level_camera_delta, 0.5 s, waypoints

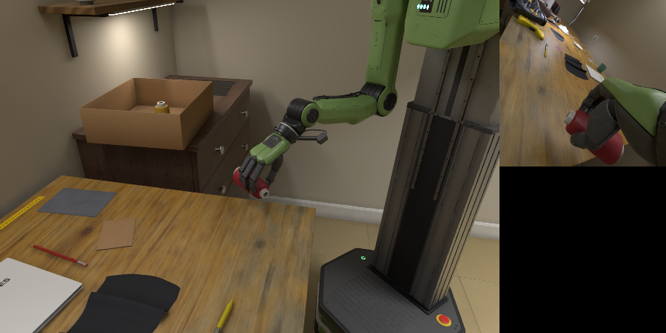R 26 482 772, -25 97 -7, -71 -23 -67, 39, tips 16 20 124, 20 73 125, 4 73 125, -12 74 122. Camera 1322, 0 48 88, 100 0 0

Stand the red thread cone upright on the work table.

R485487495456530499485t500528492i500484496m500492498r500495499
